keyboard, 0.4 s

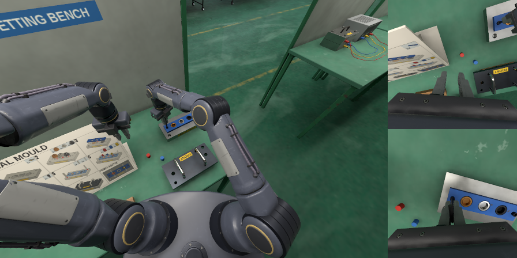R -161 630 501, 0 100 -1, 61 0 79, 5. L -289 499 317, 0 100 0, 98 0 20, 24. Base. Head 0 54. Camera 731, 0 81 58, 100 0 0

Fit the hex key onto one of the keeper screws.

R> e9 x5
